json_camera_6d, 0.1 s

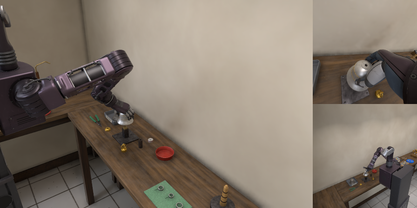R -164 56 1256, 1 66 75, 100 4 -6, 49, tips 13 10 105, 18 72 106, 3 72 105, -11 66 102, -23 68 91. Base. Camera 768, 1 -89 -46
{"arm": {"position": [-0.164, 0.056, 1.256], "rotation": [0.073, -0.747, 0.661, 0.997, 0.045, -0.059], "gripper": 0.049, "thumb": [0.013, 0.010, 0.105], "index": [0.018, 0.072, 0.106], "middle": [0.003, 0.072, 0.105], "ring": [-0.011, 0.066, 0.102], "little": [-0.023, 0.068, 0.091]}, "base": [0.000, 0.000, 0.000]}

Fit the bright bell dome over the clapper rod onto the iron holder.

{"arm": {"position": [-0.166, 0.059, 1.256], "rotation": [0.072, -0.747, 0.661, 0.997, 0.044, -0.059], "gripper": 0.035, "thumb": [0.015, 0.040, 0.098], "index": [0.017, 0.055, 0.104], "middle": [0.004, 0.061, 0.103], "ring": [-0.011, 0.063, 0.102], "little": [-0.023, 0.068, 0.091]}, "base": [0.000, 0.000, 0.000]}
